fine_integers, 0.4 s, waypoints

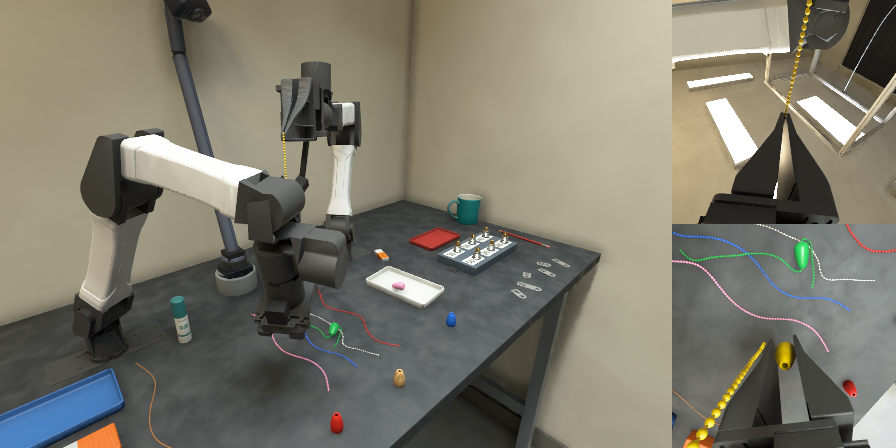R 340 -31 110, -17 21 -96, 77 64 0, 19. L 308 -17 406, 59 -79 15, 80 60 3, 3. Camera 786 -318 476, -72 60 -36, 64 76 -2
33975,-3071,11020,-12326,-26155,-1740,1905,30823,-1690,40592,6745,12954,-7332,261

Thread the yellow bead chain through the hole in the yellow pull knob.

33917,-2984,10789,-12384,-26134,-1749,1696,30824,-1686,40652,6748,12967,-7335,216
